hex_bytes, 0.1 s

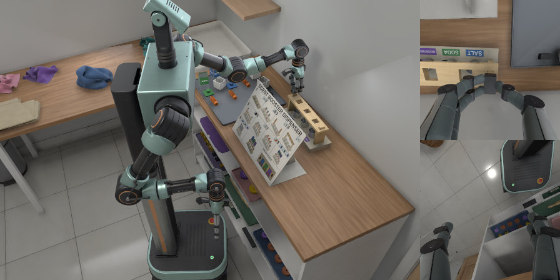R -37 1275 802, 0 99 -11, 10 11 99, 126, tips 0 -75 146, 12 74 147, -12 74 147. L 375 1144 1493, 2 100 -1, -30 1 95, 15, tips 0 16 144, 12 -16 146, -12 -15 146. Base. Camera 1315, -4 71 71, 100 6 0

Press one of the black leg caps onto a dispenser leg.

8008008008008008000008008008008008008008008008007FC80680F800800800FFD800800800800800800800800800800800800
